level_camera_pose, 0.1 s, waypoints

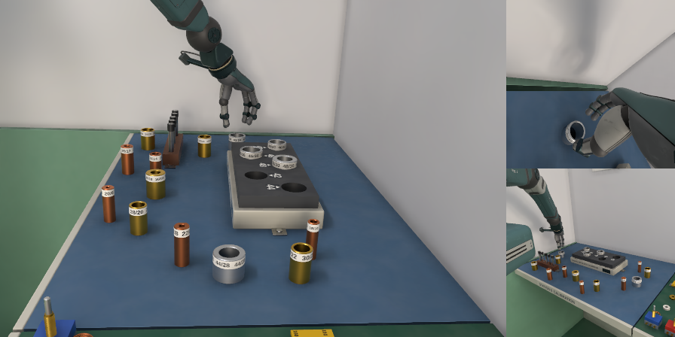R -27 281 1120, 0 100 0, 75 0 67, 49, tips 15 15 125, 24 79 125, 6 79 125. Camera 356, 2 34 94, 100 -5 0
R493570530500600500575500567049t500500500i500500500m500500500

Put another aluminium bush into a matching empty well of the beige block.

R493571530500600500574500567050
